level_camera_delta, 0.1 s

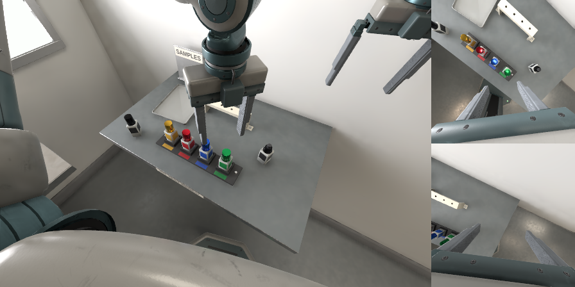R 364 268 380, 0 100 0, 97 0 -25, 128. L 16 315 254, 0 100 0, 96 0 29, 80. Base. Camera 536, 0 81 58, 100 0 0

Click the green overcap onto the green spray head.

R500500500500500500500 L491483484500500500500 B500500500
